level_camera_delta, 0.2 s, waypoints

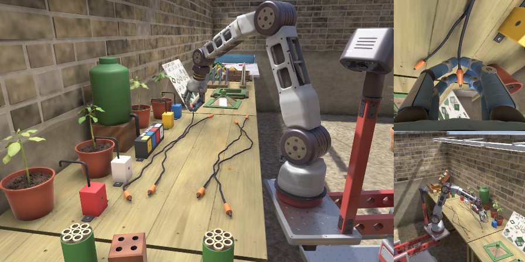R -24 335 1332, -21 94 25, -95 -14 -28, 1, tips 18 -9 148, 18 8 148, -18 13 146, -18 -11 146. Base. Camera 409, 0 33 95, 100 1 0

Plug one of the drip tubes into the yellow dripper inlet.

R517484499506483496499t500532479i500456466m500459472r500540472 B500500500
